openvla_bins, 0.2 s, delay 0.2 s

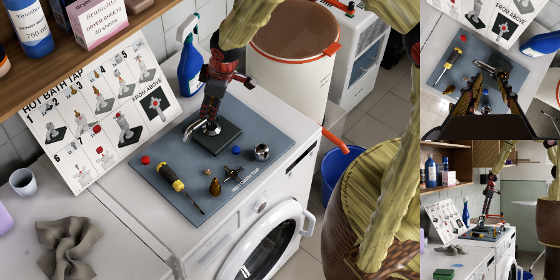R 0 -87 1467, -15 47 87, 23 -84 49, 40. Camera 1296, -5 -61 -79

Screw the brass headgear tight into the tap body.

129 138 123 127 118 102 77
